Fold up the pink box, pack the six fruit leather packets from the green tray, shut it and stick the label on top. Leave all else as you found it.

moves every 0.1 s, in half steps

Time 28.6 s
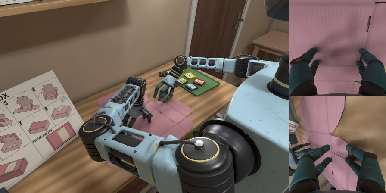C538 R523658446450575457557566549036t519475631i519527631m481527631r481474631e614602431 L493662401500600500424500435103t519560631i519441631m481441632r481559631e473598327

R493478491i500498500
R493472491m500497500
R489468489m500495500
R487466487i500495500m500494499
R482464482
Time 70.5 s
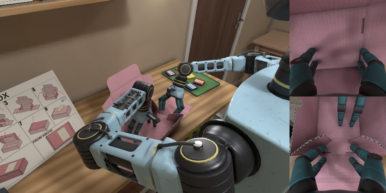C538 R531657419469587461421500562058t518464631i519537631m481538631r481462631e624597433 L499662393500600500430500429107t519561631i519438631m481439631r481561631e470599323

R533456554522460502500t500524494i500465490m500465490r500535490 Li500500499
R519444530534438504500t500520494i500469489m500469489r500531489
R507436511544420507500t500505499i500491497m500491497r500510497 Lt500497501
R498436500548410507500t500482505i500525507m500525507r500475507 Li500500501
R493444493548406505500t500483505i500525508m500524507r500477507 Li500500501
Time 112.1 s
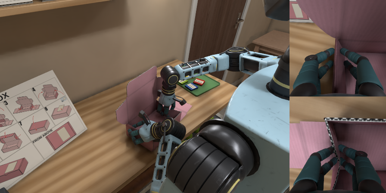C538 R528661418500600500441500419000t517494631i519508631m481507630r481493631e602593433 L491654383438561549560497580011t519513631i519486631m481481631r481523632e510642284

Rm500479488 Lt500492496i500514494m500516494r500482494
L500504496500500500500t500483491i500526486m500528487r500470487
L500508496498500502500t500478488i500533480m500531482r500463481
L502510498498500504500m500529483r500467482
L502512498496500504500i500530481m500528484r500469483
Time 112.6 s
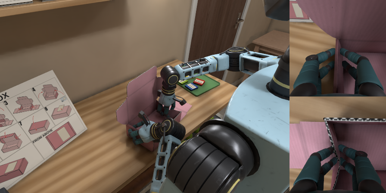C538 R528660418500600500441500419000t517494631i519508631m481507630r481493631e602593433 L491655383438561549560498580005t519510630i519489630m481488629r481517631e510642284

L502514500496502504500t500480489
L502516500494502503500r500470484
L504518500493502505500
L504520500493500505500m500527484r500470483
hold
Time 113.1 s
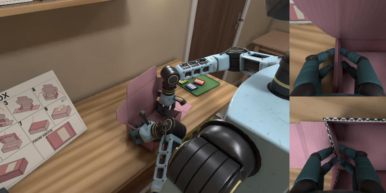C538 R528661418500600500441500419000t517494631i519508631m481507630r481493631e602593433 L491655382436561546560503580004t519510629i519489630m481489629r481516630e511642286

hold
L504518500498502502500
L504518500500502500500
L504514500504502496500
L502510498509502495500
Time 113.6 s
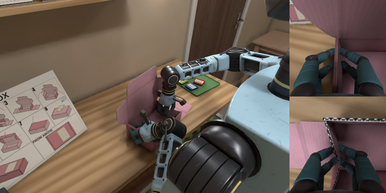C538 R528661418500600500441500419000t517494631i519508631m481507630r481493631e602593433 L491655382436562545560504580004t519510629i519489630m481489629r481515630e511642286

L502510498509502495500
hold
hold
hold
L502502498504502498500t500480489i500531480m500529482r500470482
L502496498506502497500t500479488i500532478m500530481r500469480
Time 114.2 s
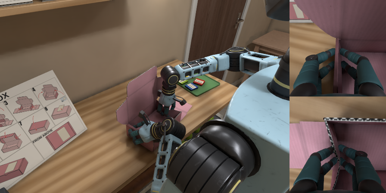C538 R528660418500600500441500419000t518494631i519508631m481507630r481493631e602593433 L491655382437562547560500580004t519510629i519490629m481489629r481514630e511642285

L502490498509502495500i500533478r500468480
L502484498511502495500t500478488
L502480496511500495500i500532479
L500482496509500495500
hold
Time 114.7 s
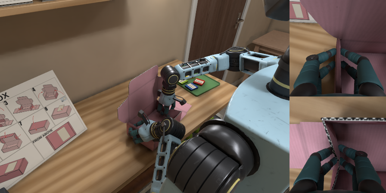C538 R528660418500600500441500419000t517494631i519508631m481507630r481493631e602593433 L491653382440562550561495579004t518512630i519492629m481489629r481514630e511642283

Li500529481r500470481
hold
hold
L502504498500498500500
L502512500498498504500
L502516500496498504500
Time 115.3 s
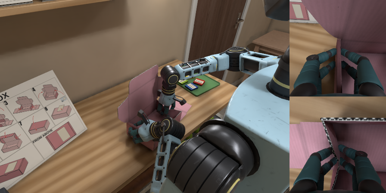C538 R528660418500600500441500419000t517494631i519508631m481507630r481493631e602593433 L491653382439562550561495579003t518512630i519492629m481489629r481514630e511642283

L502518500496500504500t501475486e495500506
L502516500496500504500e495500506
L502514500e495500506
L502512500496498504500t501479488i500527483m500526485r500472484
L502514500493498505500t501478487i500529481m500527483r500471482
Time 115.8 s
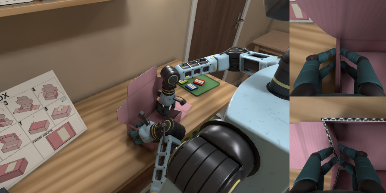C538 R528661418500600500441500419000t518494631i519508631m481507630r481493631e602593433 L491655383438562549561499579003t518511630i519491629m481490628r481514630e510642284

L504516500493498507500t501477486i500530480m500528482r500470481
L504518500493498507500
Lt500478488i500531479m500528482r500470481
L504518500
L504518502498498504500
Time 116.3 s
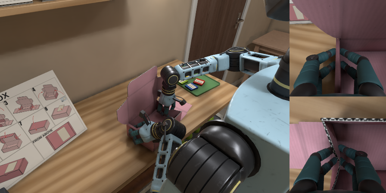C538 R528661418500600500441500419000t518494631i519508631m481506630r481493631e602593433 L491655382437562546561503579002t518510629i519491629m481492628r481512629e510642285

hold
L504514500504500500500
Rt501513494i500478488m500478487 L504510500508500497500
hold
L504508500
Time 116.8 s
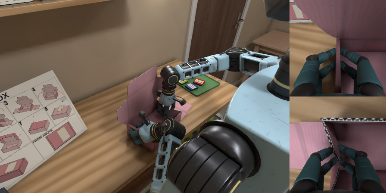C538 R528661418500600500441500419000t518494631i519507631m481506630r481493631e602593433 L491655382437562547561501579002t518510629i519492629m481492628r481511629e510642285

hold
L504510500502500500500
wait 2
L504512500500500502500t501482491i500525485m500522487r500478487
L504516500498500504500t501485493i500520489m500517491r500483491
L504518502495500506500t501488495i500517491m500514493r500486493
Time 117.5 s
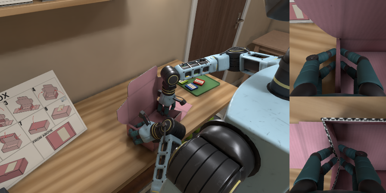C538 R528660418500600500441500419000t518494631i519507631m481506630r481492631e602593433 L491655382437562547561502579003t518510629i519491629m481491628r481511629e510642285

L504520502495500506500t500489496i500515493m500511495r500489494
L504522502t500491496i500513494m500510496r500490495
L504522502t500492497i500512495m500508497r500492496
Lt500493497i500511495r500493496
L504522500500498504500i500511496m500507497r500494497
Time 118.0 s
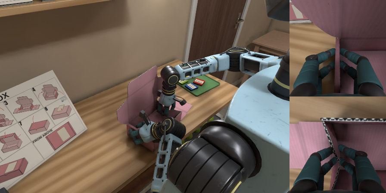C538 R528660418500600500441500419000t518494631i519507631m481506630r481492631e602593433 L491656382437563546561504579004t519510629i519490629m481490629r481511629e511642286

Lt500494498i500511496
L502520500m500507497r500495498
L502516500504498504500i500511496m500507497
L500510500506498503500m500506497
L500506500508498501500
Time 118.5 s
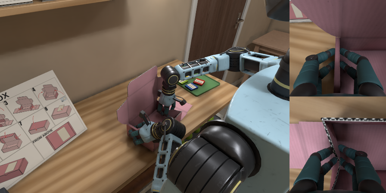C538 R528660418500600500441500419000t518494631i519507631m481506630r481492631e602593433 L491656383437563546561503579004t519510630i519489630m481490629r481511629e511643286

L500504498510498499500
L500504498
hold
hold
hold
R502500500t500507497i500489495m500489494r500513494 L502506500499500506500t500488494i500519490m500516492r500488494
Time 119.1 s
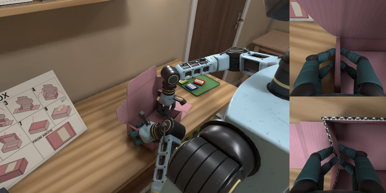C538 R528660418500600500441500419000t518494631i519507631m481506630r481492631e602593433 L491656383438563547561500580004t519510630i519490630m481489629r481511628e511642284

Rt499500500i500501500m500501500r500499500 L502506500497500508500t500480489i500530481m500527484r500476486
R504500502500502500500t500498500i500502500m500502500r500498500 L504506502495500510500t500478487i500532478m500530481r500474483
R504500502t500496500i500504500m500504500r500496500 L504508502493500509500i500532478
R504500504500504500500t501489499i500510499m500511500r500490499 L504508502493500511500
R504500504t501483500i500514500m500516501r500485499 L506508505493500511500t500479488e495498512
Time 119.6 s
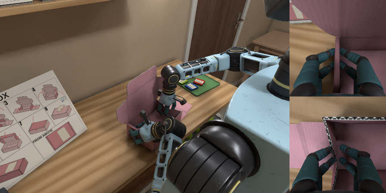C538 R528660419500600500440500420014t518485631i519515631m481514630r481485631e603593433 L491656383436563544561506579003t519509629i519490630m481491628r481510628e511643286

R504498504t501488500i500510500m500511501r500489499 Lr500474483
R506498505500502500500t501495500r500495500 L504508502
R506498503500502500500
R506494503500504500500t500494500i500507500m500507500r500494500
R506480505i500508500m500508500r500493500
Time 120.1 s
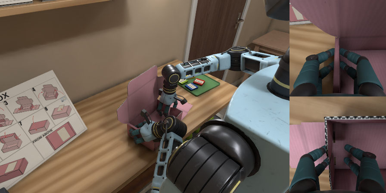C538 R529660420500600500438500421036t519473631i519526631m481525631r481474631e604593433 L492656383436563544561508579003t519509629i519490630m481491628r481511628e511642288

R505464507i500506500m500506500r500495500
R507444509t500495500i500506500m500506500r500494500
R511432509t500501500i500499500m500499500r500501500
R513426511t500510498i500486497m500486497r500514497
R515428514498508500500t500504500i500496500m500496500r500505500 Lt500480489i500533477m500527482r500473483
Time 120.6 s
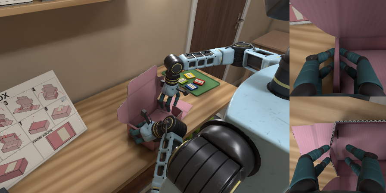C538 R531649421500600500438500422038t519473631i519527631m481527631r481473631e606589435 L492656383436563544561508579003t519509629i519490630m481491628r481511628e511642288

R520440518488536499500t500507499i500489498m500489498r500512498
R526456525478566496500t500499501i500503501m500503501r500497501
R533472532470588495500e542492504
R536484536468598495500t500497501
R536488538468602497500
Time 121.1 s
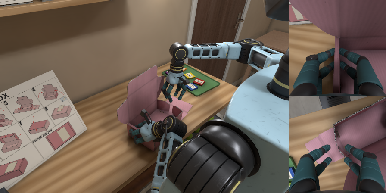C538 R537640427498599485407492463034t519475631i519525631m481525631r481475631e613586436 L492656383436563544561508579003t519509629i519490630m481491628r481511628e511642288

R538492538468604497500
R536494536468604497500
R536496536468602497500
R536498536468602497500
R534502536466602494500e564494489
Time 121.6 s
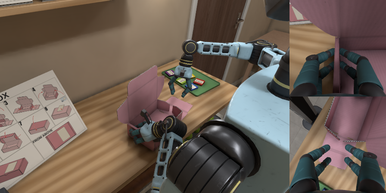C538 R544639434482593469407494537035t519474631i519525631m481525631r481475631e627587435 L492656383436563544561508579003t519509629i519490630m481491628r481511628e511642288

R532506536463598486500
R528512535458594477500
R526518535453590469500
R523522535451588467500
R521524534449586465500
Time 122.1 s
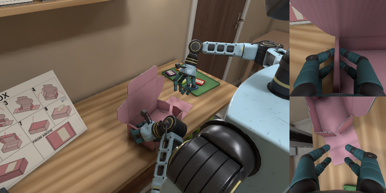C538 R549641441474587458446524581035t519474631i519525631m481525631r481475631e633587433 L492656383436563544561508579003t519509629i519490630m481491628r481511628e511642288

R521526534447586464500
R521528534447586464500
R523530535447586464500
R523532535448586462500
R521536532449584465500e502510498
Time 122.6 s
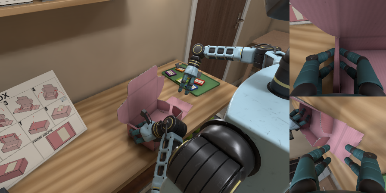C538 R553647448463574444517564575035t519474631i519525631m481525631r481475631e632591433 L492656383436563544561508579003t519509629i519490630m481491628r481511628e511642288

R516540524459568472500
R509540513472548479500
R504528504485528488500
hold
hold
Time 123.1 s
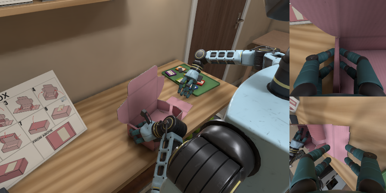C538 R554653451455570444543572555035t519474631i519525631m481525631r481475631e633592432 L492656383436563544561508579003t519509629i519490630m481491628r481511628e511643288

R500502498
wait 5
R498500498
Li500534476m500527483
hold
hold
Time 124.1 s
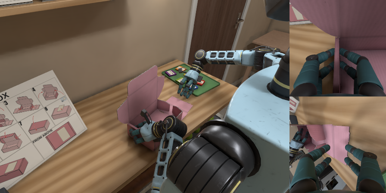C538 R554654451455570444543572555035t519474631i519525631m481525631r481475631e633593432 L492656383436563544561508579003t519509629i519490630m481491628r481511628e511643288

R491494489514476520500
R480490476530452539500
R473486467543432553500
R470486463546426559500t500501500i500499500m500499500r500501500
R468490460546426561500m500500501
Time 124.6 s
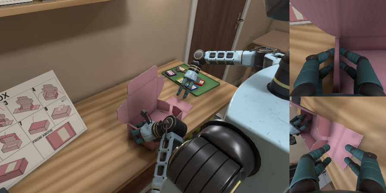C538 R551652446456570444505564577035t519474631i519525631m481525631r481475631e633593432 L492656383436563544561508579003t519509629i519490630m481491628r481511628e511643288

R468498458544426563500
R468508458541428569500
R468518456536430574500e490524495
R466528456534432578500m500500499
R465532454530436576500t500499500i500501500r500499500
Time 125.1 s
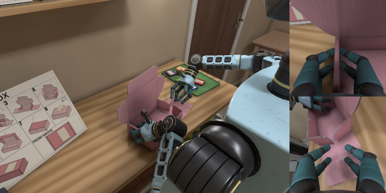C538 R544654438452564440440526576033t519475631i519525631m481525631r481476631e632598431 L492656383436563544561508579003t519509629i519490630m481491628r481511628e511643288

R465526454522452557500m500501500
R465516454514470536500t500501500i500499500m500499500r500501500
R468508456t500505499i500493499m500493499r500507499
R468502458t500507498i500490498m500489498r500510498
R470500461t500504499i500494499m500494499r500506499 Li500534475
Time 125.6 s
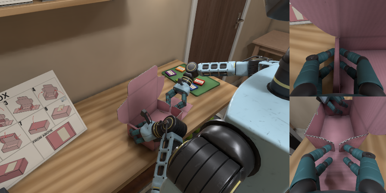C538 R536657429450558435421500561025t519479630i519520630m481520630r481480630e628603429 L492656383436563544561508579003t519509629i519490630m481491628r481511628e511642288

R472500461t500496500i500504500m500504500r500496500
R474500461t500482501i500520501m500520501r500480501 Lt499481490
R474500463t500492501i500510501m500509501r500491501
R474500465t500484501i500519501m500515501r500484501
R477500467t500475499i500528499m500520500r500479500
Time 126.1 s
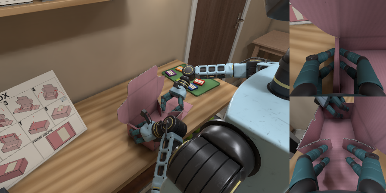C538 R531657421450558435421500561048t519467631i519531631m481531631r481469631e626604429 L492656383436563544561508579003t519509629i519490630m481491628r481511628e511642288

R483500474t500473498i500530498m500519500r500481500
R488500481t500479497i500525497
R491500489t500488497i500517496
R493498491t500497500i500504499m500501500r500499500
R493498491t500510503i500489502m500492501r500508501
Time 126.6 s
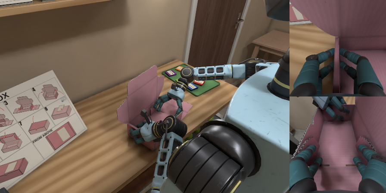C538 R528657418450558436421500562100t518441629i519557630m481549631r481451631e625605429 L492656383436563543561508579003t519509629i519490630m481491628r481511628e511642288

R493498489t500518502i500478502m500483500r500517500
R495500491t500523501i500469500m500474498r500526498
R497500494i500477499m500482499r500518499
R497500494t500504500i500494500m500497500r500503500
R497500494t500495500i500507501m500509501r500491501
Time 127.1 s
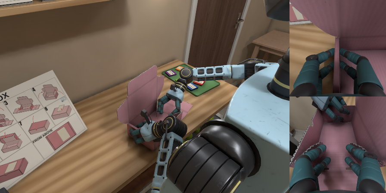C538 R527657416450558435421500561046t518465632i519527631m481527631r481473631e625605429 L492656383436563543561508579003t519509629i519490630m481492628r481511628e511642288

Rt500492500i500513501m500513501r500487501
Rt500492500i500513500m500512500r500488500
Rt500493500i500511500m500510500r500490500
R504500504i500509500m500508500r500492500
R525498531t500496500m500506500r500494500e512488503
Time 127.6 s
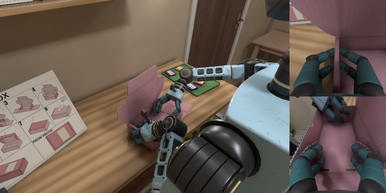C538 R526657416450558435421500561071t518455632i519542632m481543632r481457632e624605429 L492656383436563543561508579003t519509629i519490630m481492628r481511628e511643288

R548496561i500505500m500504500r500496500e522482504
R566494583t500497499i500504499m500503499r500497499
R571492590498504498500t500518499i500482498m500477498r500523498
R566486583492516481500t500528497i500467495m500463494r500537494
R557480572484534460500t500533494i500457488m500454487r500546487
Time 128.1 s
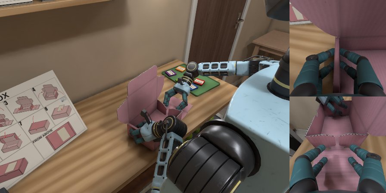C538 R538656431449558436423503564046t518469631i519530631m481528631r481472631e630602430 L492656383436563543561508579003t519509629i519490630m481492628r481511628e511642288

R546472559476550441500t500501500i500499500m500499500r500501500
R539470550471560431500t500495502i500509503m500512504r500488504
R536472544468564426500
R530480537469560434500
R520488524478540457500
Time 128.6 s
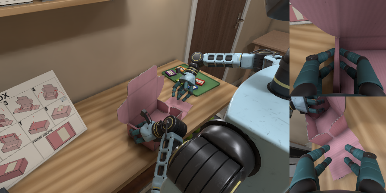C538 R547651442454568443464545582035t518474631i519525631m481525631r481475631e633595431 L492656383436563543561508579003t519509629i519490630m481492628r481511628e511642288

hold
hold
hold
hold
L500500498500500500500
